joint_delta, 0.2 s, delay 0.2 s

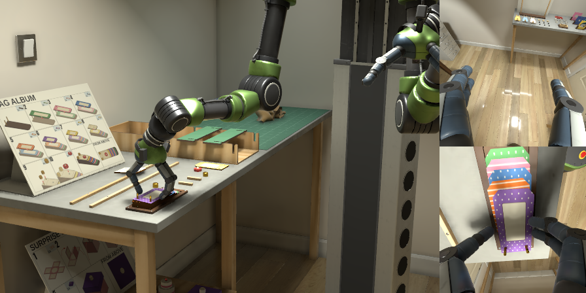R joints 0 8 85 -38 -80 -108, 540 -284 31, 0 0 -100, -35 94 0, 57, tips 0 -39 137, 12 33 137, -12 38 139. L joints 43 3 142 57 -97 82, 489 419 395, 76 31 -57, 38 -92 1, 126, tips 0 75 145, 12 -74 147, -12 -74 147. Torso joints 696. Base. Camera 1527 956 547, -69 -68 -24, -70 71 0

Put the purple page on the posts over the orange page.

R497495517497489496507t500500500i500511503m500500500 L501500501501499501500 B500500500
